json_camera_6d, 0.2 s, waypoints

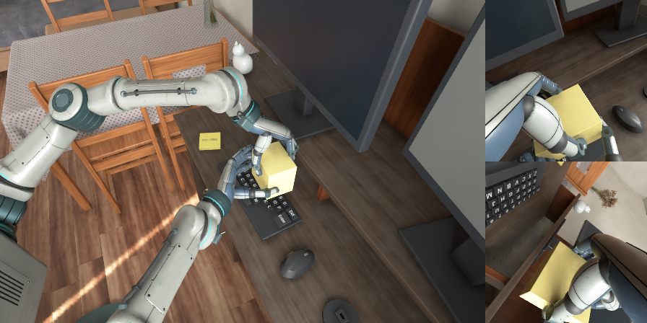R 54 28 706, 95 -20 23, -30 -72 63, 88, tips 16 -4 123, 22 101 120, 4 96 123, -12 96 120, -29 103 97. L 80 11 685, 7 88 47, -93 22 -28, 66, tips 15 -4 122, 21 -86 123, 4 -84 123, -12 -84 120, -28 -96 101. Camera 745, -2 -66 -75
{"right": {"position": [0.054, 0.028, 0.706], "rotation": [-0.038, 0.670, 0.742, -0.297, -0.716, 0.631], "gripper": 0.088, "thumb": [0.016, -0.004, 0.123], "index": [0.022, 0.101, 0.120], "middle": [0.004, 0.096, 0.123], "ring": [-0.012, 0.096, 0.120], "little": [-0.029, 0.103, 0.097]}, "left": {"position": [0.080, 0.011, 0.685], "rotation": [0.353, 0.417, -0.838, -0.933, 0.221, -0.283], "gripper": 0.066, "thumb": [0.015, -0.004, 0.122], "index": [0.021, -0.086, 0.123], "middle": [0.004, -0.084, 0.123], "ring": [-0.012, -0.084, 0.120], "little": [-0.028, -0.096, 0.101]}}

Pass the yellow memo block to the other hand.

{"right": {"position": [0.054, 0.028, 0.706], "rotation": [-0.036, 0.669, 0.742, -0.297, -0.716, 0.631], "gripper": 0.073, "thumb": [0.015, 0.025, 0.122], "index": [0.021, 0.091, 0.122], "middle": [0.004, 0.087, 0.123], "ring": [-0.012, 0.093, 0.120], "little": [-0.029, 0.103, 0.097]}, "left": {"position": [0.079, 0.011, 0.685], "rotation": [0.354, 0.417, -0.837, -0.933, 0.222, -0.283], "gripper": 0.050, "thumb": [0.017, -0.041, 0.115], "index": [0.020, -0.066, 0.122], "middle": [0.004, -0.071, 0.121], "ring": [-0.012, -0.080, 0.120], "little": [-0.028, -0.098, 0.100]}}
